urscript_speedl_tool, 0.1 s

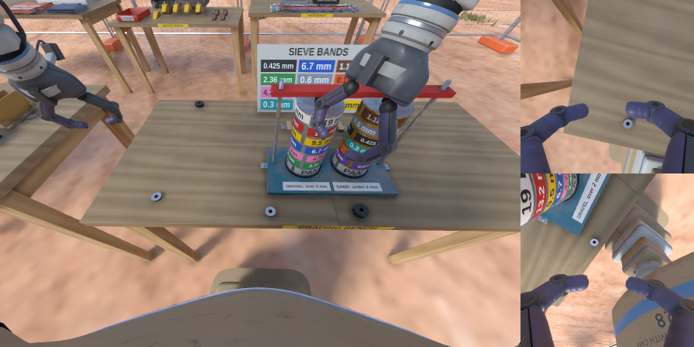R 123 211 209, -26 95 -16, 51 -1 -86, 40, tips 0 -28 130, 0 28 131. L -380 263 336, -7 96 26, 97 0 24, 40, tips 0 28 130, 0 -28 130. Base. Camera 453, 0 80 59, 100 0 0

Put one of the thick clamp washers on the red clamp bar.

speedl(in_tool([-0.025, -0.029, 0.180, -0.34, 0.33, -1.23]), a=5) # right
rq_move(174) # right
set_thumb([0.000, 0.000, 0.000]) # right
set_index([0.000, 0.000, 0.000]) # right
speedl(in_tool([0.000, 0.000, 0.000, 0.00, 0.00, 0.00]), a=5) # left
rq_move(174) # left
set_thumb([0.000, 0.000, 0.000]) # left
set_index([0.000, 0.000, 0.000]) # left
set_base([0.000, 0.000, 0.00])
